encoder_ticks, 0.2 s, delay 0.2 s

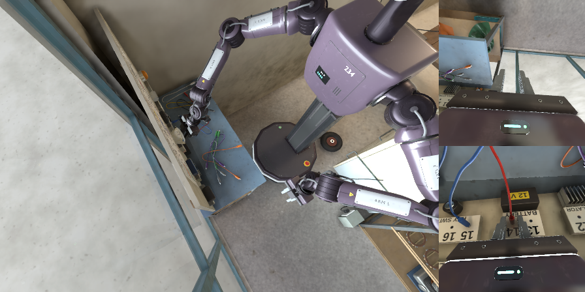R joints 65 39 -92 68 -31 -25 106, 684 -250 109, 59 0 -81, 0 100 0, 24. L joints 57 73 -80 123 -63 -32 131, 407 269 165, 30 0 -96, 0 100 0, 30. Torso joints 859. Base. Camera 677 209 1125, -12 -29 -95, -87 50 -4
2788,2496,1006,2824,1698,1768,3249,24,2699,2876,1135,3452,1333,1685,3544,30,859,0,0,2048

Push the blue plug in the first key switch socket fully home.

2790,2628,1021,3000,1691,1723,3262,24,2699,2876,1135,3455,1332,1684,3546,30,858,0,0,2048
